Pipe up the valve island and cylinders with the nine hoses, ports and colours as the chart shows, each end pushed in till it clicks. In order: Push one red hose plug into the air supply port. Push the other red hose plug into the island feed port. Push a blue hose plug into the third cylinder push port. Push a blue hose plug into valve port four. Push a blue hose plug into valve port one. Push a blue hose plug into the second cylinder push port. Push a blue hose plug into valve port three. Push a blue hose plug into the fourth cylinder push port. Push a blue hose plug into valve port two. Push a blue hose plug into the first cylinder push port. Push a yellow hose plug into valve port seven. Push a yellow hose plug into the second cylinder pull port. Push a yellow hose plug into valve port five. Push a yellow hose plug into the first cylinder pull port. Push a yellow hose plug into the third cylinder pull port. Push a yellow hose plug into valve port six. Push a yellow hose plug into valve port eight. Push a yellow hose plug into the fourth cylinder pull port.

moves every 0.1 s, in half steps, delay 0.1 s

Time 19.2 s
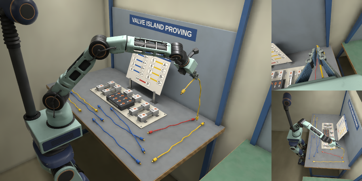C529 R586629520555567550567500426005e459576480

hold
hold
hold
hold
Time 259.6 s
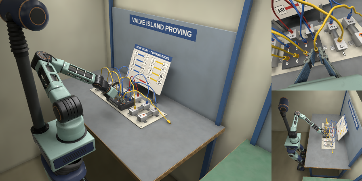C529 R477709581550576541563500422015e371611524

R500514500
R499520499
R499528499497498503500
R499532499
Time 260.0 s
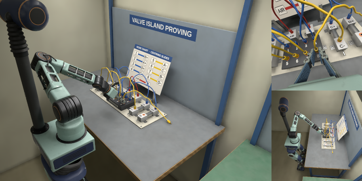C529 R477709581551575542563501422015e371612524

R500528500
R499524499493500504500
hold
hold
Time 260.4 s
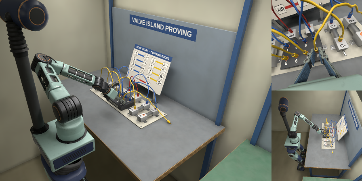C529 R477711581551576542563500423015e371614525

R499512499497500503500
R499502499499500501500
R500498500
R500496500500500500500
